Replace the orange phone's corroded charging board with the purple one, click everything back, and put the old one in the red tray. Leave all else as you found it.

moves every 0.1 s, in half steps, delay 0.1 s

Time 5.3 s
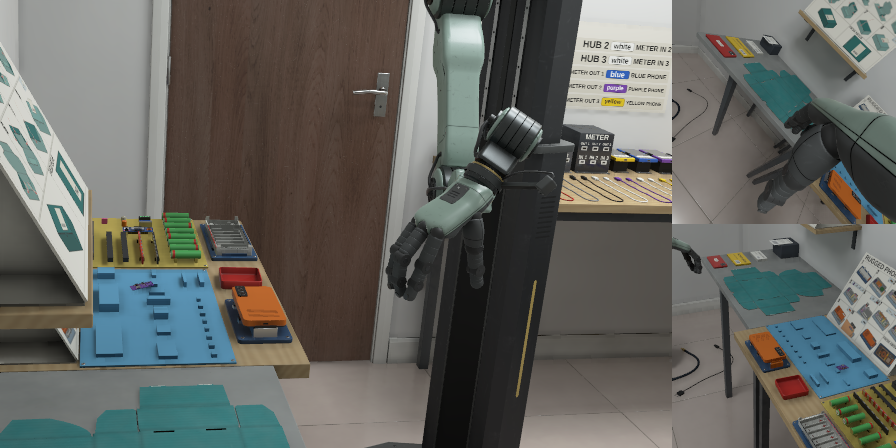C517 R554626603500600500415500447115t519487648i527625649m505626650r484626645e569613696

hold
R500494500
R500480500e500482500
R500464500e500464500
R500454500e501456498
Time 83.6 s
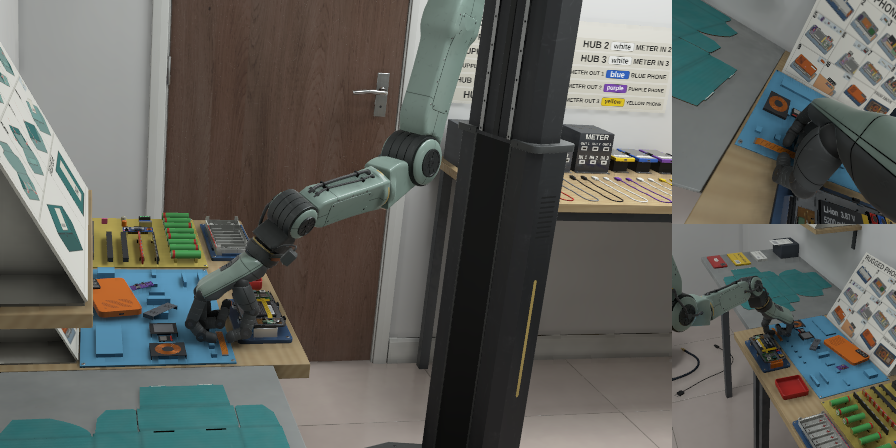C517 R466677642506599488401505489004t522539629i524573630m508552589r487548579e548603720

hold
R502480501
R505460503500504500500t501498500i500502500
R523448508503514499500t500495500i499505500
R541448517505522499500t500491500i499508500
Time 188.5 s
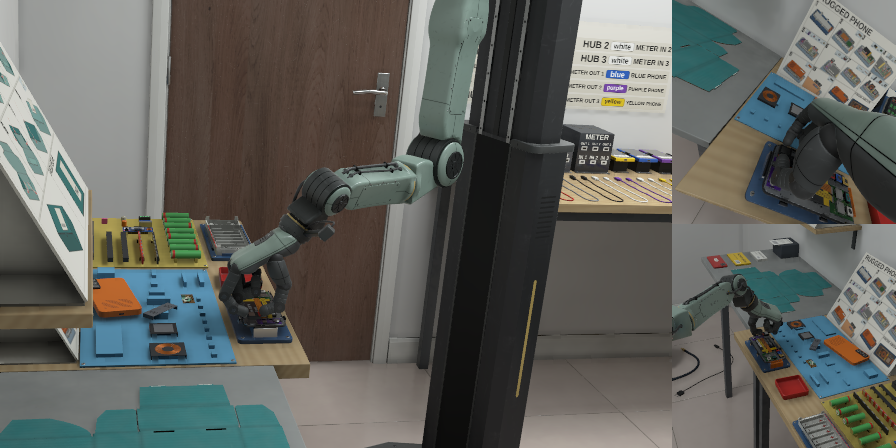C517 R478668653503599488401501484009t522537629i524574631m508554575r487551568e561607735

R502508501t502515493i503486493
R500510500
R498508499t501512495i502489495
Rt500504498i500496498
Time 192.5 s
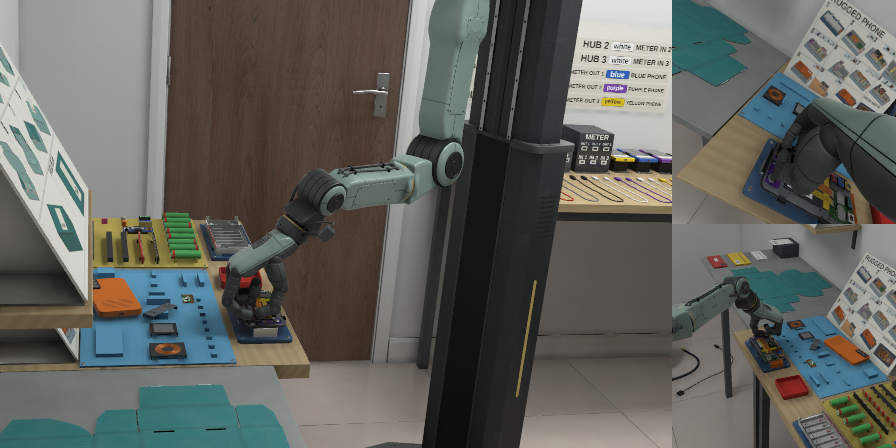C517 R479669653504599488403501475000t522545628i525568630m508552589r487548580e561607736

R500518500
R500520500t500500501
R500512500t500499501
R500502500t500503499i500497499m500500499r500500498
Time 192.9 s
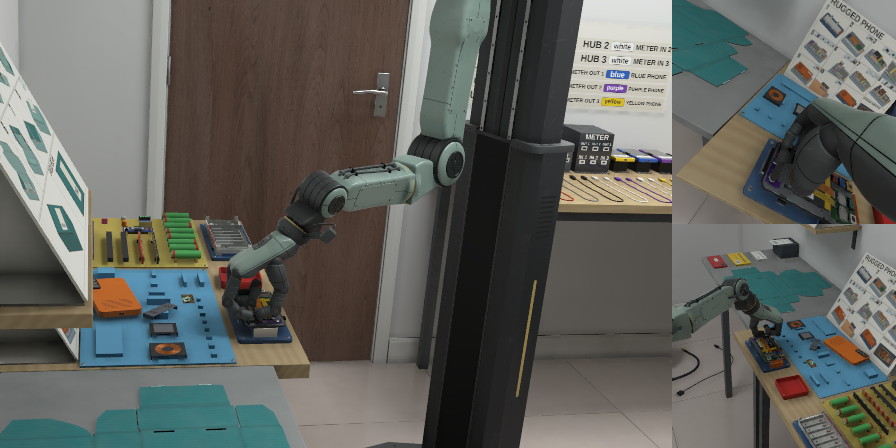C517 R479670653504599488403501475000t522544628i525568630m508552589r487548580e561607736

R500496500t501507497i501494497m500500496r500500496
R500490500t501509496i501493496
R500490500t500498502i499503502m500500502r500500502
Rm500500503
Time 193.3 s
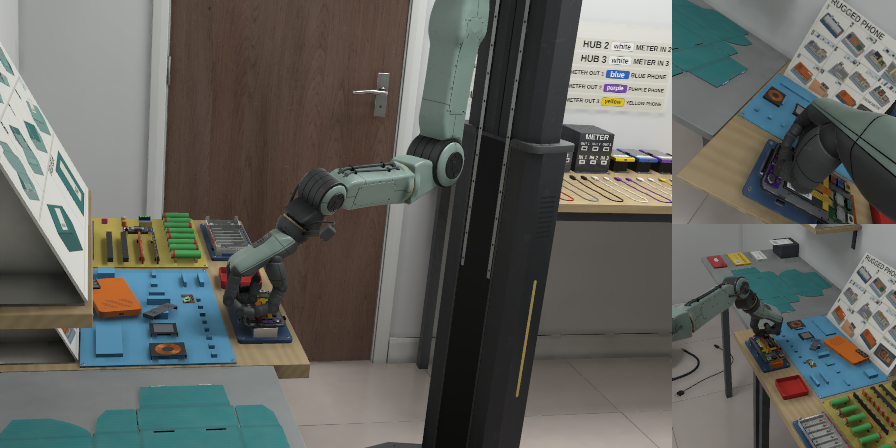C517 R479668653504599488403501475000t523548627i525564628m508552586r487548577e561607736

hold
R500500500m500500501
R497498501i500501500
R482496499
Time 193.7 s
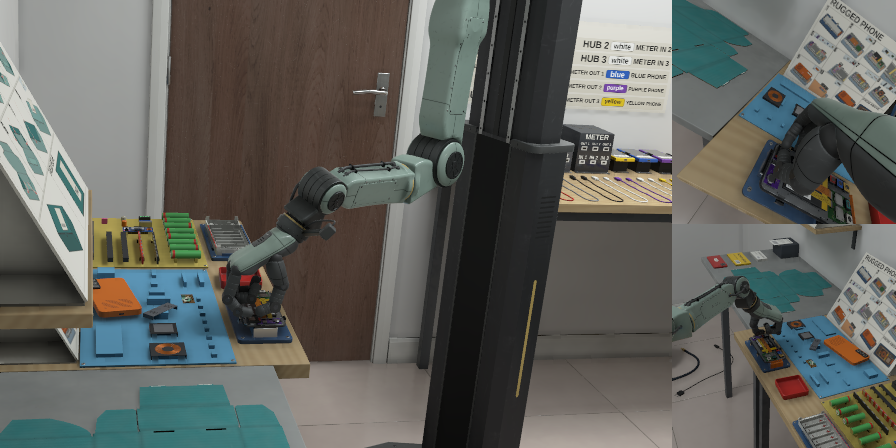C517 R478668653505599489403502475000t522544629i525568631m508552589r487548580e561607736

R464492495t500499500i500502500
R442494492t500495500i499505500
R428498493t500492500i499508500
R422500492t500490500i499510500
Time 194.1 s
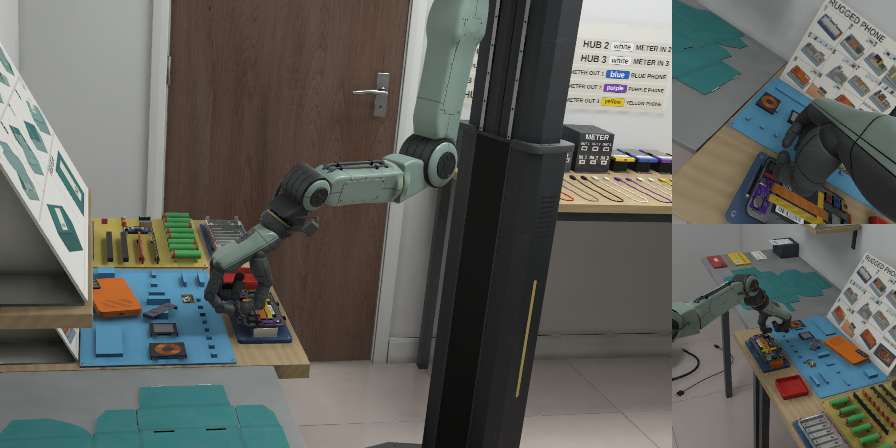C517 R467667652505599488403502475004t522540629i524573630m508552589r487548580e554606730

R422500492502502501500t500489501i499510500
R422498492t500489501i499510500
R422500492t499489500i498510500
R423510493500500500500i499507500
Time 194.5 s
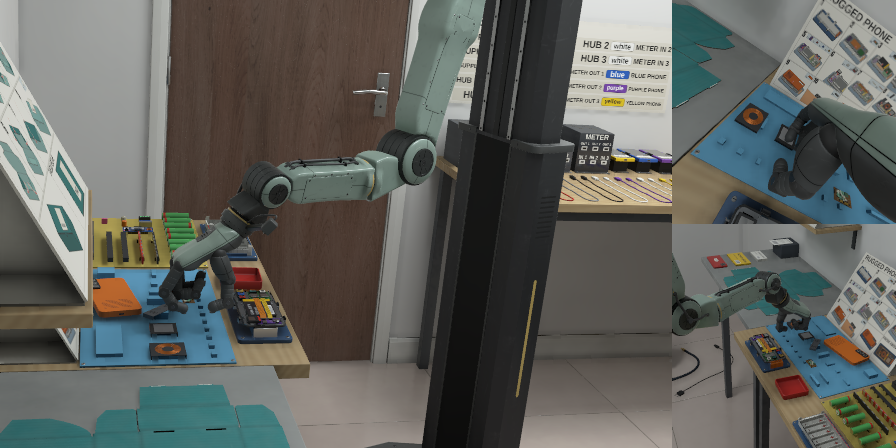C517 R449667650505599489403502475024t522526630i522586631m508552589r487548580e542603721

R433518492
R456526496
R482528499
R497518501
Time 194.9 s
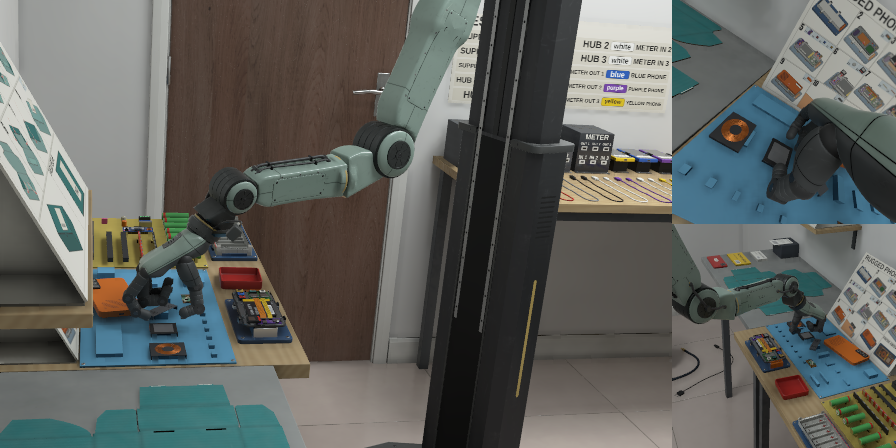C517 R439673649506599489403503475030t521522629i522590631m508552589r487548580e533599716

hold
hold
R500502500
hold
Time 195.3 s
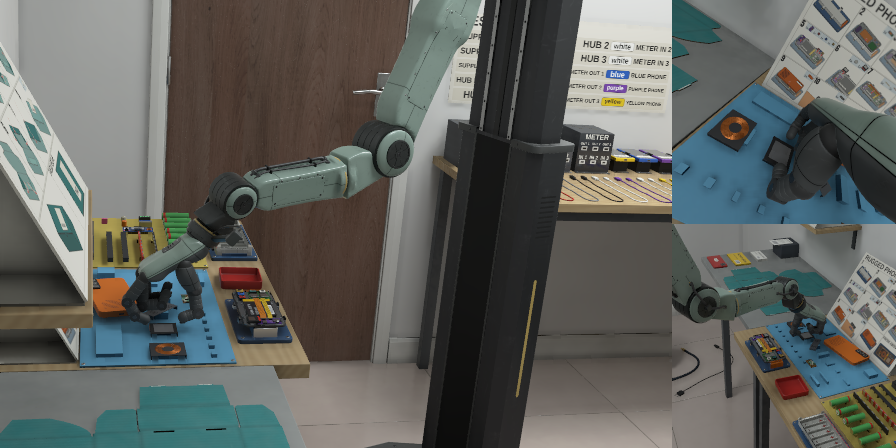C517 R439673649505599489403502475030t521522629i522590631m508552589r487548580e533599716

hold
R501504498
R502510497499500497500
R499512497
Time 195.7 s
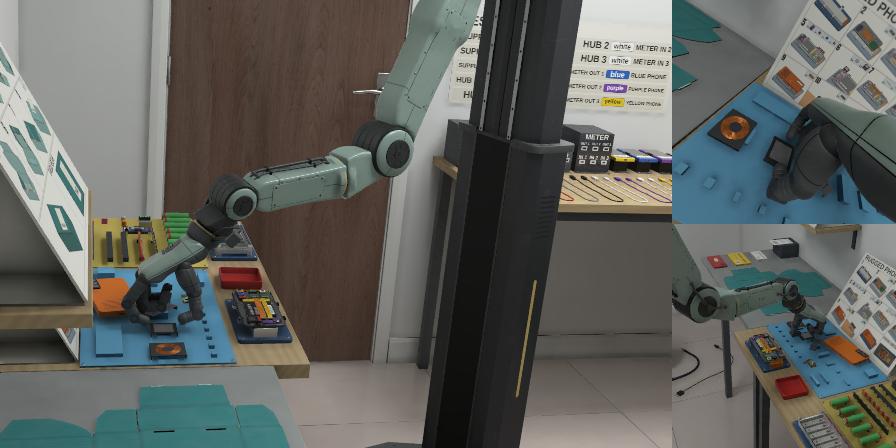C517 R439675648506599489403503475030t521522629i522590631m508552589r487548580e532599716

R498510499
R502508501
hold
hold
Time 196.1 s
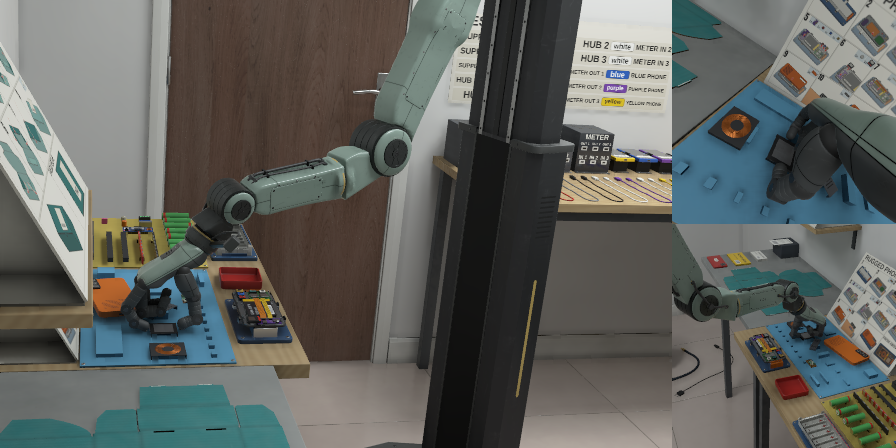C517 R439676648506599489403503475030t521522629i522590631m508552589r487548580e531598715

Rt501502500i500499500
Rt501505500i501495500
hold
Ri500495500
